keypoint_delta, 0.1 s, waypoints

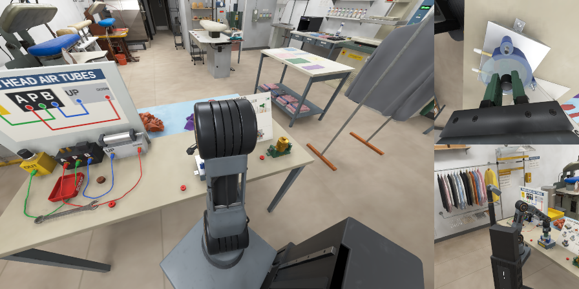R -34 544 468, 1 100 0, -75 1 66, 21. Base. Head -48 45. Camera 665, 0 71 70, 100 0 0

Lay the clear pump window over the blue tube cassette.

R499500499509500496495500508 B500500500 E501500
